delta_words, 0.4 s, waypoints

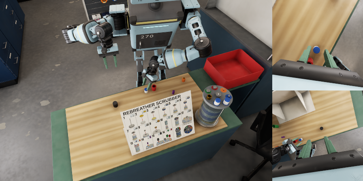R -180 716 768, 6 97 -25, -98 0 -22, 44. L 25 1004 844, -28 94 -19, -56 0 83, 44. Base. Camera 1084, -4 78 62, 100 5 0

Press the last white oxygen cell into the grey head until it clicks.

R right 0 L right 2 down 27 tipright 1 B500500500
